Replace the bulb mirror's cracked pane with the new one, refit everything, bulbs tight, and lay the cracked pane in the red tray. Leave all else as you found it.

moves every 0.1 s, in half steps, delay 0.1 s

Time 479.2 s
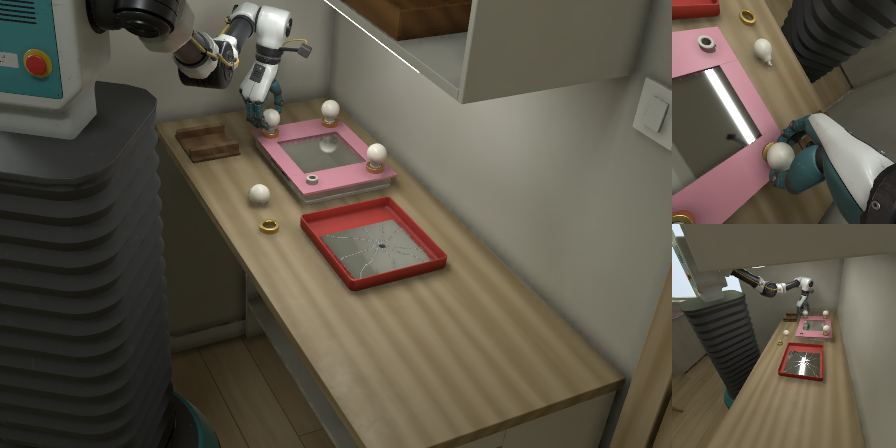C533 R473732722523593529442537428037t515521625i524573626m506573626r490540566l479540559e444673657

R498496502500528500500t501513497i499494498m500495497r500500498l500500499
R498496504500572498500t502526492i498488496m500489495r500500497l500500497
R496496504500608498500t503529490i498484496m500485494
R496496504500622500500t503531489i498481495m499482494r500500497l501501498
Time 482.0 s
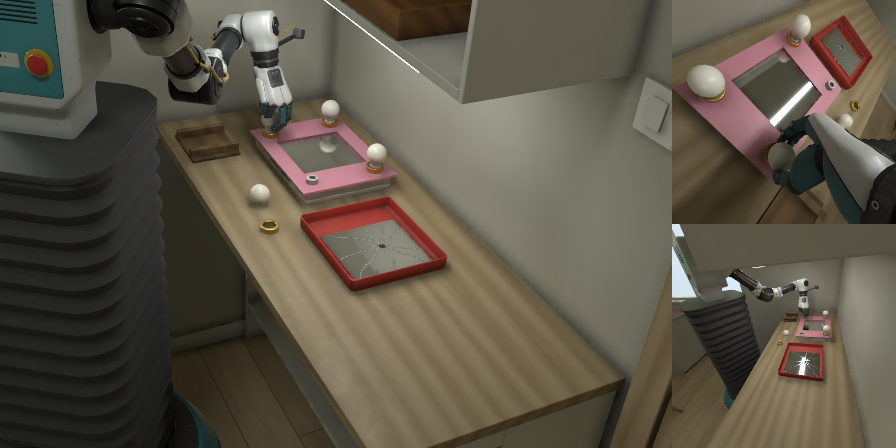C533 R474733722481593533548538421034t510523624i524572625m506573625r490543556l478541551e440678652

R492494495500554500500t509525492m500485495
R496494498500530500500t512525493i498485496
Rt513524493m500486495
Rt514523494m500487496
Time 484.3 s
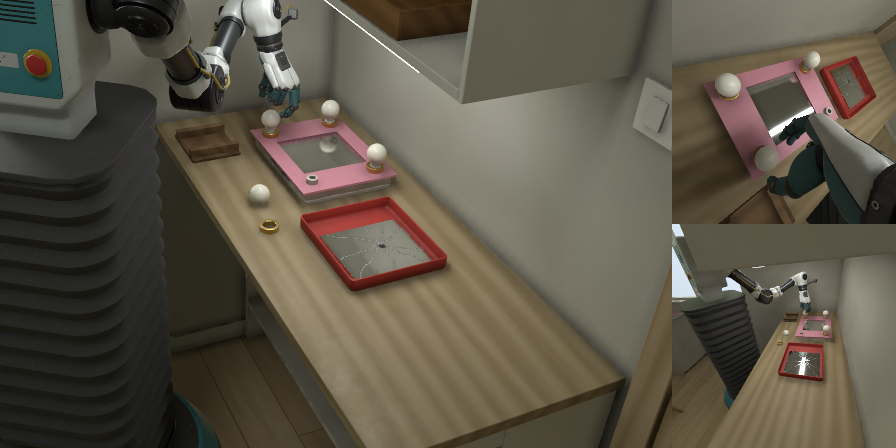C533 R476722716469593517582536455058t515510624i524583625m506583625r490541565l479539559e440686643

R498524391495438486500
R500524392497440486500
R500526390497440486500m500499500
R500526390499438486500
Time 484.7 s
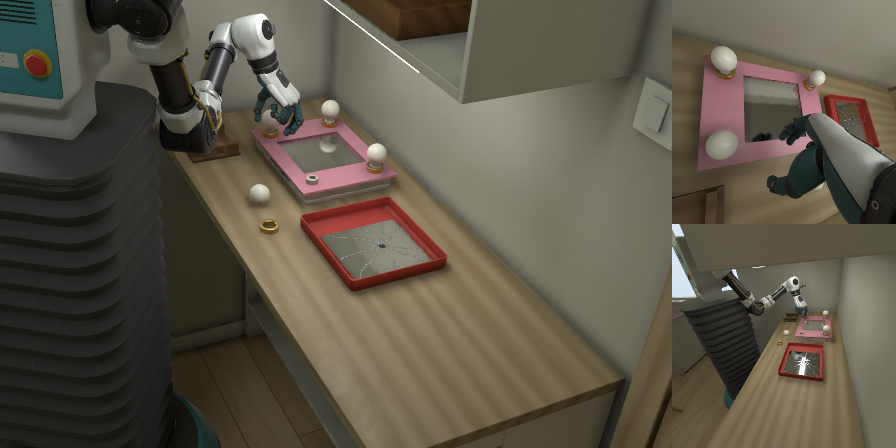C533 R477727695474596503596526492057t515511624i524583625m506583625r490540566l479539559e438698619

R498526389501440486500
R498526391503440486500
R498526391503440486500i500499500
R500526390505440486500
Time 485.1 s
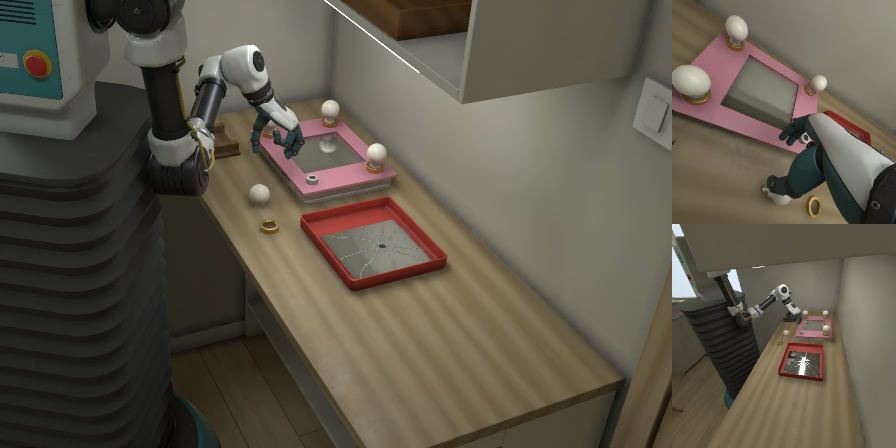C533 R478732673484599495593517532057t515511624i524583625m506582625r490540566l479539559e439701589

R500526388505440486500
R500526390507440489500
R498528387509440489500t500501500i500499500
R498528387511438491500
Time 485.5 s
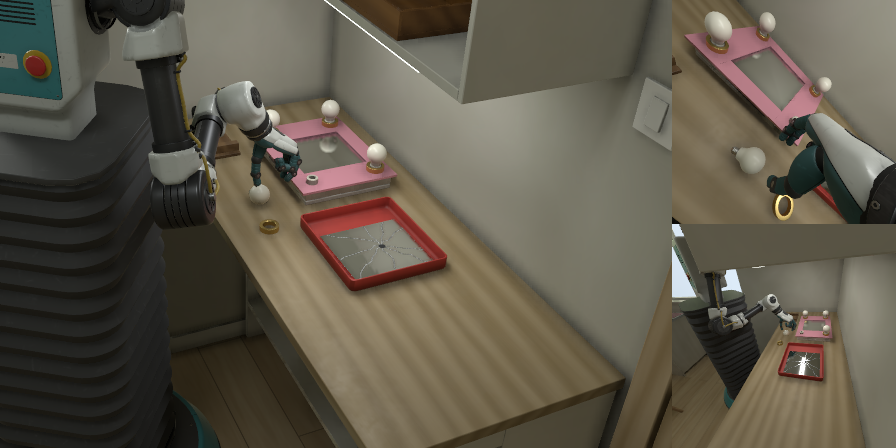C533 R479738651495600495574507567056t515511624i524582625m506582625r490540566l479539559e452688553

R497526397511444493500
R496516433506462497500
R495508471
Ri500501500
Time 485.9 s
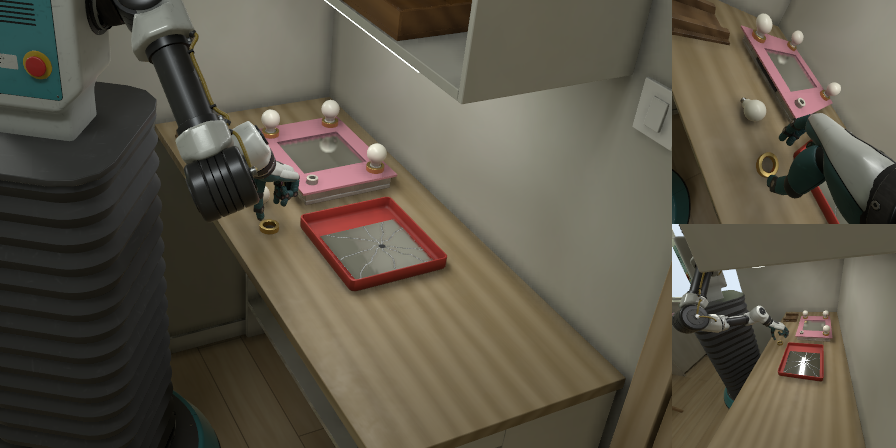C533 R479742634500600500549500587055t515512624i524581625m506582625r490540566l479539559e467667537

R498498504500500500500
hold
hold
hold
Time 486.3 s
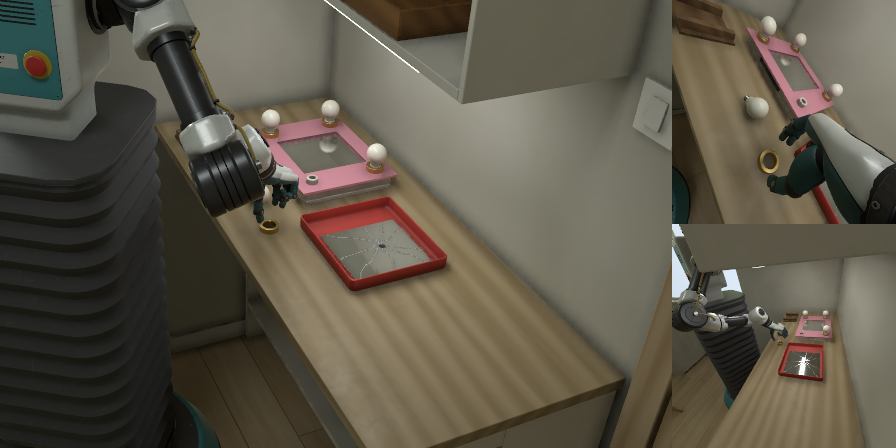C533 R479742634500600500549500587055t515512624i524582625m506582625r490540566l479539559e467666537

hold
R498498504
R497500506
R497500508
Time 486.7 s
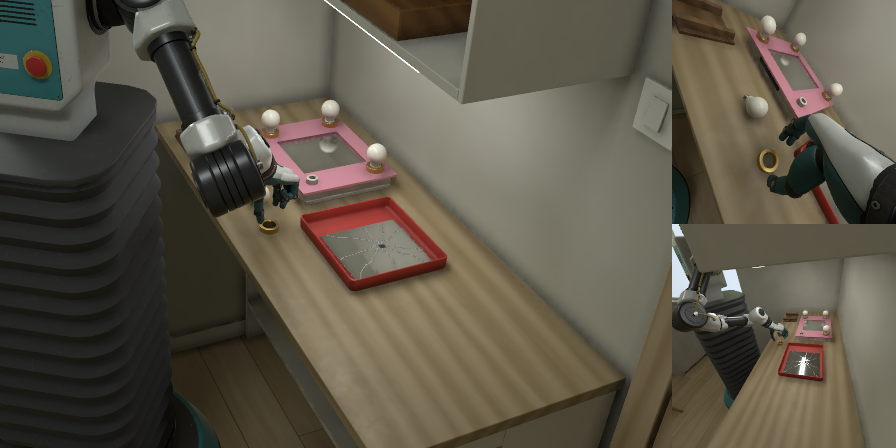C533 R479742634500600500549500587055t515512624i524582625m506582625r490540566l479539559e467666537

hold
hold
hold
R498514502
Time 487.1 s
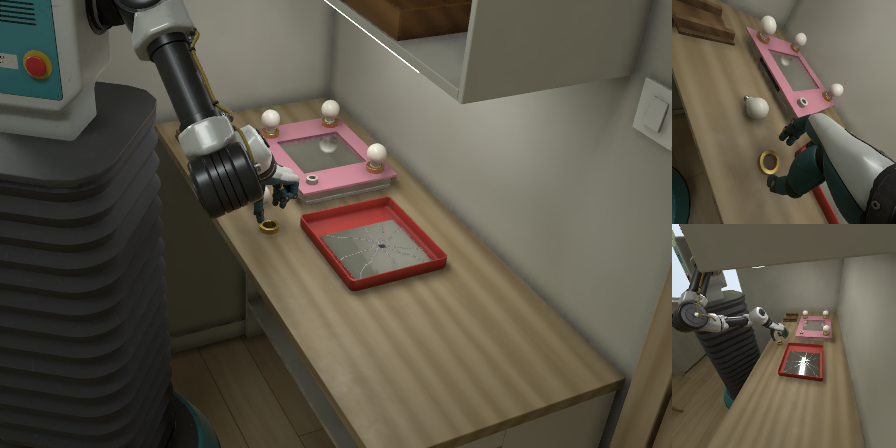C533 R479742635500600500549500587055t515512624i524582625m506582625r490540566l479539559e466667538

R496532502
R496544502
R496542502
R498526502
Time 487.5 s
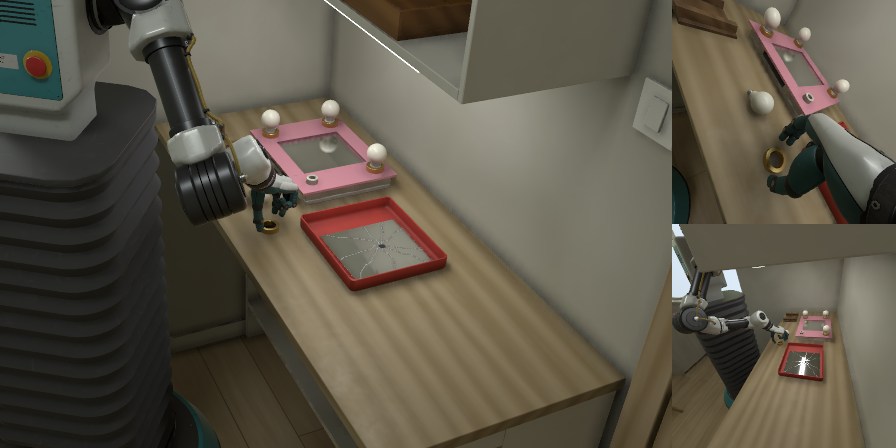C533 R479750635500600500549500587055t515512624i524582625m506582625r490540566l479539559e459673539

hold
hold
Rt500506500i500494500m500494500
R498498500t500512500i500488500m500488500
Rt500512500i500488500m500488500
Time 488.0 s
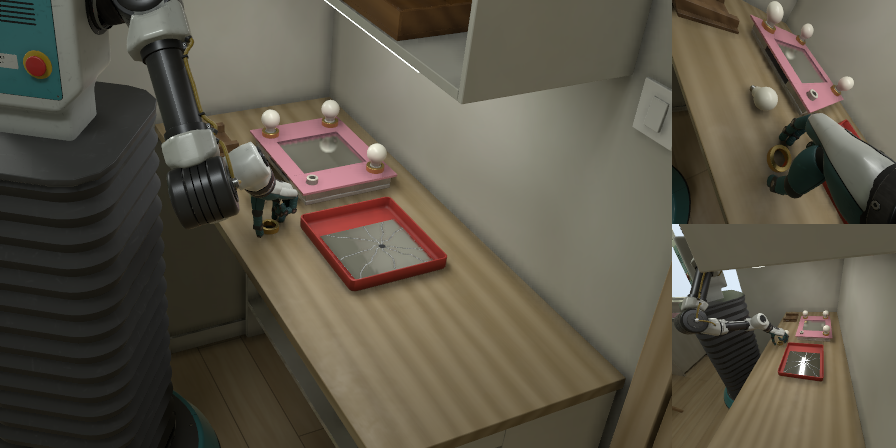C533 R479751635500600500549500587050t515514624i524579625m506579625r490540566l479539559e458674539

R498498502t500511500i500489500m500489500
Rt500502500i499499500m500500499
Rt501509498i499498499m500498498r500500498l500500498
Rt502516496i499495498m500496497r500500497
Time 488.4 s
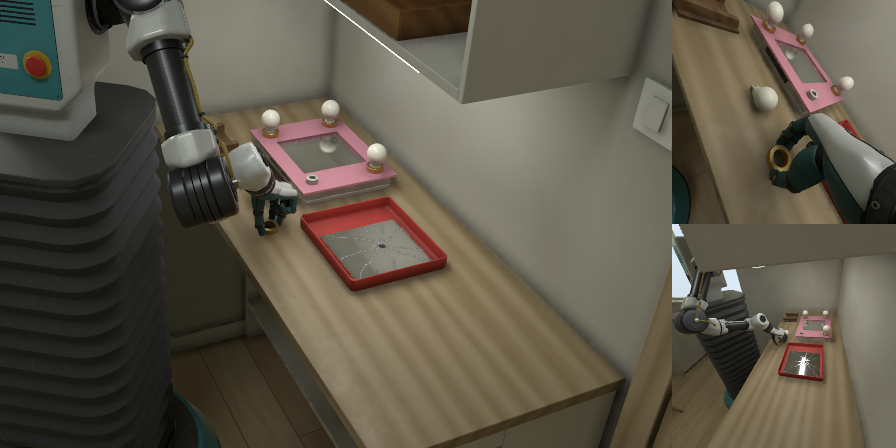C533 R478751635500600500549500587037t515520625i524572626m506572625r490540566l479539559e458674539

Rm500494498l501500497
R498496502t501516496i499490498m500490498r500500497
R500486502r500500497l501501498
R500474502l500500498
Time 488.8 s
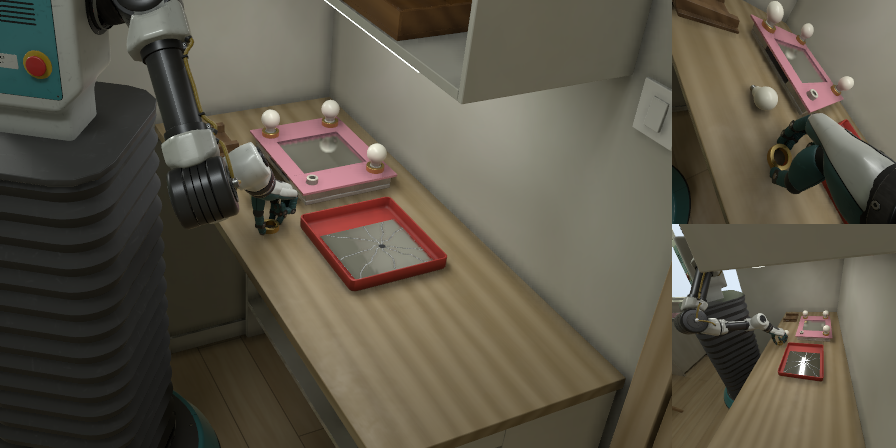C533 R478751635500600500549500587034t515523624i524572625m506572625r491540562l479540556e458674539

R500458502r500500497l500500498
R498450504
R498462502r500500497l500501498
hold
